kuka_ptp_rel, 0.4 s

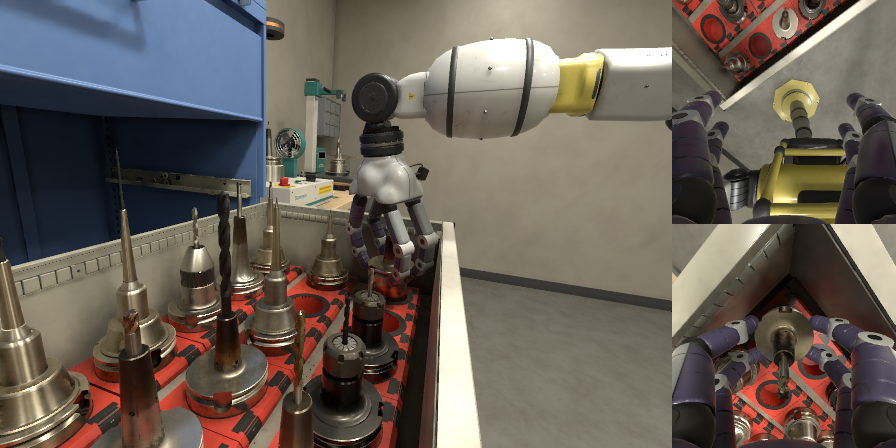R joints 108 8 -115 45 -70 94 39, 924 -231 75, -2 -19 -98, -99 11 0, 81, tips 30 -53 234, 29 54 234, -29 50 234, -29 -48 234. L joints 146 32 -100 106 -40 97 -17, 441 158 400, 0 0 -100, 0 -100 0, 202, tips 29 117 235, 29 -117 235, -29 -117 235, -29 117 235. Torso joints 463. Camera 484 253 310, 78 -59 -23, -59 -81 5

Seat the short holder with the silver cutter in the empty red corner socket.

R: PTP_REL {A1 -1.11, A2 0.29, A3 -1.05, A4 1.16, A5 0.07, A6 -2.01, A7 0.75}
R: GRIP(66.1)
L: PTP_REL {A1 0.03, A2 0.01, A3 0.02, A4 -0.05, A5 0.02, A6 0.06, A7 -0.02}
